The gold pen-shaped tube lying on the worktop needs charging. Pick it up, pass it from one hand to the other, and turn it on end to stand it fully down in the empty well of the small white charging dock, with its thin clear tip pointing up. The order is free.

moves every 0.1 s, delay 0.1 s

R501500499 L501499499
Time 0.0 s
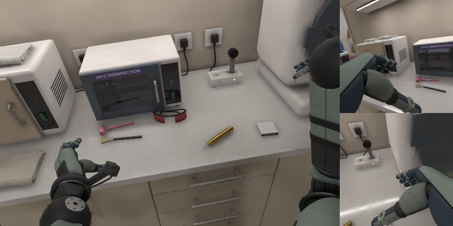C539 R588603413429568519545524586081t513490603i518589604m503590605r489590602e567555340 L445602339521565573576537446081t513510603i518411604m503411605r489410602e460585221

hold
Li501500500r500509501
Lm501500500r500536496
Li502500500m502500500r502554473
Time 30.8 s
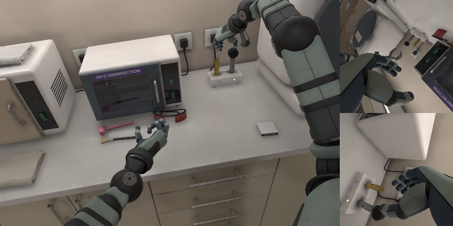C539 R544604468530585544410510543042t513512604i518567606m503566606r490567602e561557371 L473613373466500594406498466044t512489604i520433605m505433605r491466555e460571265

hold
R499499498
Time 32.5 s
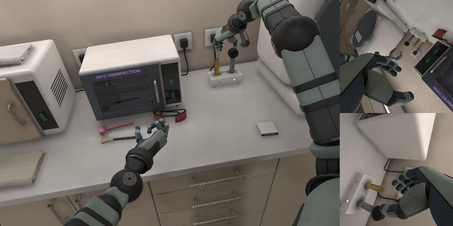C539 R544604468530585544410510543042t513512604i518567606m503566606r490567602e561557370 L473613373466500594406498466044t512489604i520433605m505433605r491466555e460571265

done
